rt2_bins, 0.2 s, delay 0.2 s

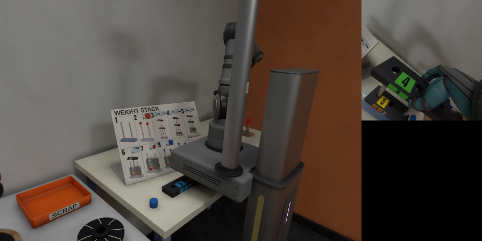R 256 -324 314, 0 10 -99, 100 -5 0, 48, tips 12 10 105, 17 70 106, 3 72 105. Base. Camera -385 758 515, 64 -71 -30, -73 -68 5

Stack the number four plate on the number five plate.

0 128 129 125 131 129 126 150 128 128 128 128 128 128 128 128 128 128 128 128
